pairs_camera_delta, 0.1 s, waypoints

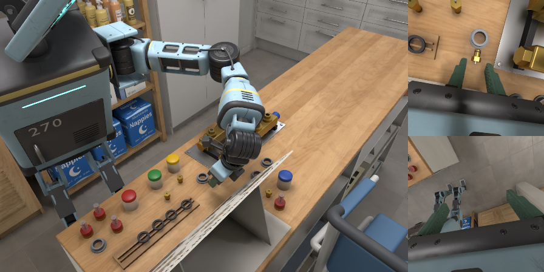R -634 92 566, 3 76 65, -80 41 -43, 110. L 40 130 955, -28 52 81, 66 -50 56, 35. Base. Camera 763, -3 -76 -65

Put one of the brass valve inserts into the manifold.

R: position x=+0 y=+0 z=+0 | L: position x=-5 y=+9 z=+14 rotation rx=-0.3 ry=-0.1 rz=-0.6 | base forward=+0 left=-1 turn_left=+0.0
